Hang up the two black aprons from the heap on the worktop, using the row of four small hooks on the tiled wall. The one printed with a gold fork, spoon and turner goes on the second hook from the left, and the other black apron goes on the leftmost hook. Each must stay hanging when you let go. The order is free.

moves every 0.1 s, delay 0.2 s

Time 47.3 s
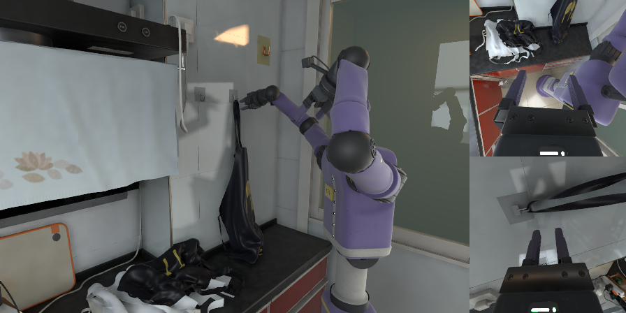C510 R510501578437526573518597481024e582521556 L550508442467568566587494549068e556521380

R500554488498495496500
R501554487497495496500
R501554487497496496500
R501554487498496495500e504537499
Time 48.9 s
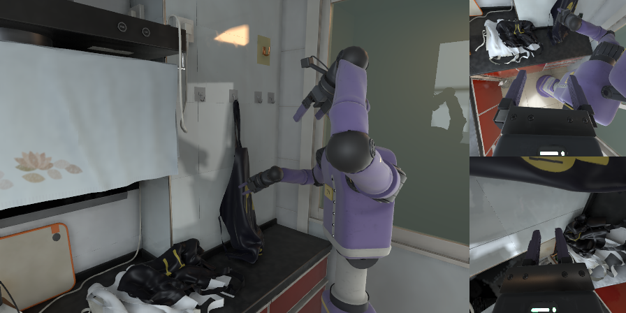C510 R510594552428552546548585479024e595575553 L550508442467568565587494549068e556521380

R508547472496491492500
R508547472496491493500
R508547472496491493500
R508547473496491493500
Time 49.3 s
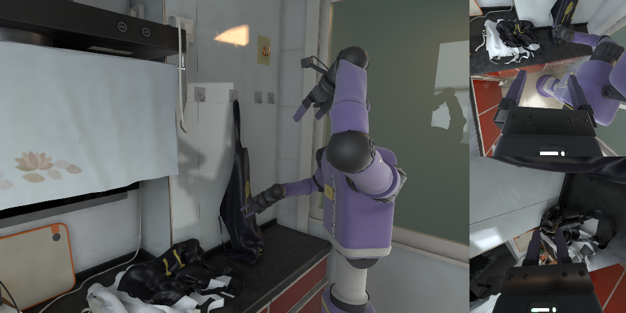C510 R513616540429562533560578481024e597581549 L550508442467568565587494549068e556521380

R508546473497491493500
R508546473497491493500
R508547473496491492500
R508547473496491492500
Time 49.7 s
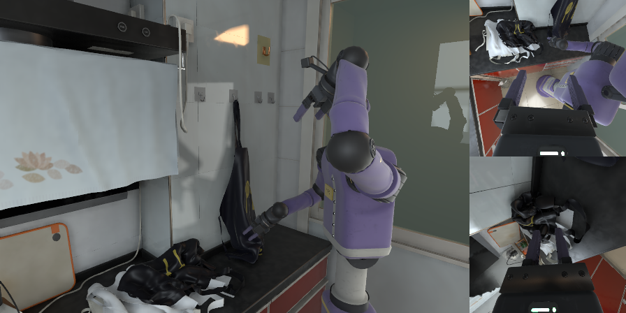C510 R516637528432571520570570486024e597588543 L550508442467568565587494549068e556521380

R508547473496491493500
R508543475496492493500
R505525485498495496500
R502507496499498499500
